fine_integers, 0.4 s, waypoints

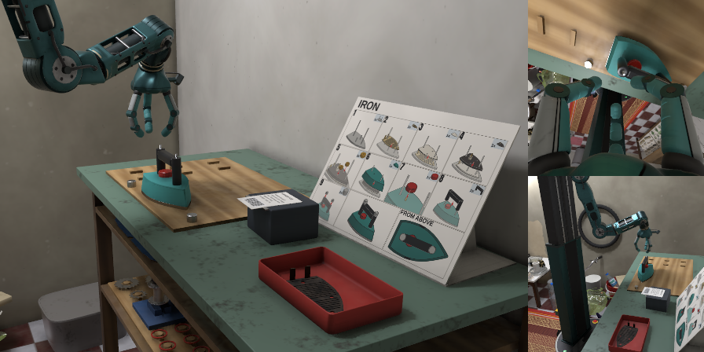R 353 254 169, -3 -2 -100, 9 -100 1, 50, tips 0 -33 152, 29 17 152, -29 17 152. Base. Camera 238 -1181 440, 26 93 -26, 96 -27 1
35312,25359,16871,31231,1340,-454,5006,0,-3330,15221,2916,1684,15219,-2860,1651,15206,0,0,0

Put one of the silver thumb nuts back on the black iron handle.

31049,31046,10753,30556,7138,-181,4985,0,-3338,15220,2946,1678,15224,-2823,1688,15212,-1,-1,-3
